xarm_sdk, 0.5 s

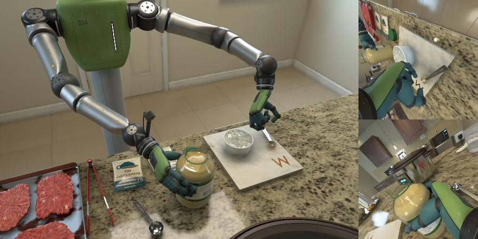R 788 199 99, 34 88 -33, 94 -34 6, 96, tips 16 -15 122, 20 110 122, 2 104 126, -13 104 122, -28 95 107. L 639 549 75, 62 39 -68, -7 89 44, 19, tips 17 -23 107, 17 -71 108, 6 -44 74, -9 -40 66, -21 -39 60. Camera 1279 10 693, -76 23 -61, 29 96 0
right.set_servo_cartesian([787.8, 198.7, 99.2, 170.1, -70.7, 79.7])
right.set_gripper_position(850)
right.move_thumb(15.7, -14.7, 121.9)
right.move_index(19.6, 110.3, 122.0)
right.move_middle(1.7, 103.7, 125.5)
right.move_ring(-13.0, 104.0, 121.8)
right.move_little(-28.3, 94.6, 106.8)
left.set_servo_cartesian([639.2, 548.5, 74.7, 146.9, 35.8, 163.9])
left.set_gripper_position(169)
left.move_thumb(17.0, -23.4, 106.6)
left.move_index(16.9, -71.5, 108.1)
left.move_middle(6.0, -43.6, 74.2)
left.move_ring(-9.5, -40.3, 66.0)
left.move_little(-21.3, -38.8, 59.7)

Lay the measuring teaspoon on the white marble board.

right.set_servo_cartesian([787.5, 198.7, 101.1, 169.5, -70.6, 80.2])
right.set_gripper_position(812)
right.move_thumb(15.5, 22.6, 125.4)
right.move_index(20.3, 82.0, 128.7)
right.move_middle(4.2, 77.4, 124.2)
right.move_ring(-12.3, 99.5, 122.7)
right.move_little(-28.0, 91.2, 108.0)
left.set_servo_cartesian([638.2, 549.2, 98.0, 146.9, 35.3, 163.9])
left.set_gripper_position(162)
left.move_thumb(16.9, -23.9, 106.6)
left.move_index(17.0, -70.0, 107.5)
left.move_middle(6.2, -44.0, 73.8)
left.move_ring(-9.5, -40.4, 65.8)
left.move_little(-21.2, -38.8, 59.7)
